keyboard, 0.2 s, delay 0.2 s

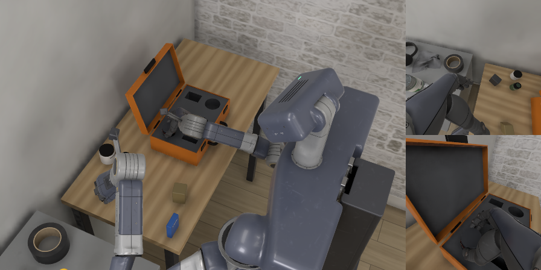R -105 1411 1207, -49 87 12, 18 -3 98, 43, tips 15 15 124, 23 73 126, 6 75 126, -10 43 56, -22 42 51. L -212 1184 816, 28 81 52, 90 -40 14, 96, tips 15 12 123, 21 -106 124, 4 -106 125, -13 -107 122, -28 -104 102. Base. Camera 2324, 1 77 64, 100 -1 0

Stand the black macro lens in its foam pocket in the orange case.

R> r20 s1 z11 thumb 0 -5 0 index 0 6 0 middle 0 6 0 ring 0 -1 1 little 0 -1 1
